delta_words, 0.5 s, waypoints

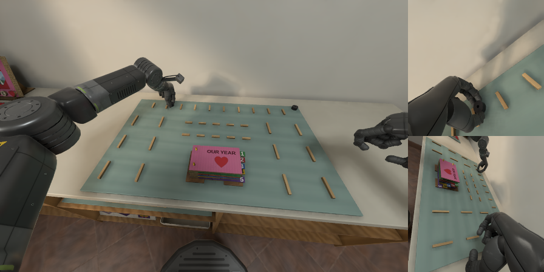R 402 274 180, 0 100 0, -71 0 70, 18, tips 17 23 106, 17 70 108, 6 43 74, -10 40 66, -21 39 60. L -165 396 565, -1 100 0, -8 0 -100, 19, tips 15 -30 124, 24 -65 125, 7 -64 125, -10 -40 61, -21 -40 55. Base. Head 0 36. Camera 421, 0 75 66, 100 0 0

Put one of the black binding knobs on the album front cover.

R tipaway 0 open 1t500500500i500500500m500500500r500500499l500500500 L up 9 tipright 1 close 15t501487496i499506498m500507497r500500497l500499497 B500500500 E500498
